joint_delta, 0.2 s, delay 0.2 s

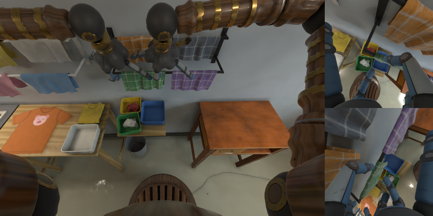R joints 30 109 -84 124 79 -87 -64, 616 3 473, 49 1 -87, -83 33 -46, 43, tips 0 -31 179, 146 0 157, 0 31 179, -146 0 157. L joints 59 107 -80 135 -100 80 61, 613 196 471, 48 1 -88, 83 -33 45, 44, tips 0 32 179, 146 0 157, 0 -32 179, -146 0 157. Torso joints 406. Base. Head 0 55. Camera 110 1 860, 58 0 -82, 0 -100 0

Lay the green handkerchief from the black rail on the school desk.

R500500492502489506503500t500500500i500500500m500500500r500500500 L499497492503482495506499t500500500i500500500m500500501r500500500 T499
